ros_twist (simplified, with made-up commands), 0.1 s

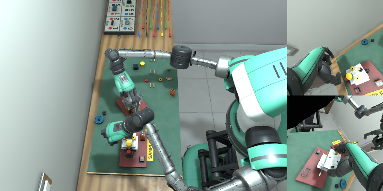R 572 -172 153, -3 1 -100, -54 84 3, 69, tips 16 6 125, 24 90 125, 6 91 125, -10 43 56, -22 42 51. L 606 81 213, 0 0 -100, -100 0 0, 38, tips 15 -10 114, 15 -83 115, 6 -43 74, -10 -41 66, -22 -39 60. Base. Camera 488 522 1157, 2 -57 -82, -100 -2 0

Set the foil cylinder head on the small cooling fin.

right_twist: {linear: {x: 0.000, y: -0.002, z: -0.022}, angular: {x: 0.00, y: 0.00, z: 0.00}}
right_gripper: {position: 0.055}
right_thumb: {thumb_x: 0.000, thumb_y: 0.000, thumb_z: 0.000}
right_index: {index_x: 0.000, index_y: 0.000, index_z: 0.000}
right_middle: {middle_x: 0.000, middle_y: 0.000, middle_z: 0.000}
right_ring: {ring_x: 0.000, ring_y: 0.000, ring_z: 0.000}
right_little: {little_x: 0.000, little_y: 0.000, little_z: 0.000}
left_twist: {linear: {x: 0.000, y: 0.000, z: 0.000}, angular: {x: 0.00, y: 0.00, z: 0.00}}
left_gripper: {position: 0.038}
left_thumb: {thumb_x: 0.000, thumb_y: 0.000, thumb_z: 0.000}
left_index: {index_x: 0.000, index_y: 0.000, index_z: 0.000}
left_middle: {middle_x: 0.000, middle_y: 0.000, middle_z: 0.000}
left_ring: {ring_x: 0.000, ring_y: 0.000, ring_z: 0.000}
left_little: {little_x: 0.000, little_y: 0.000, little_z: 0.000}
cmd_vel: {linear: {x: 0.000, y: 0.000}, angular: {z: 0.00}}
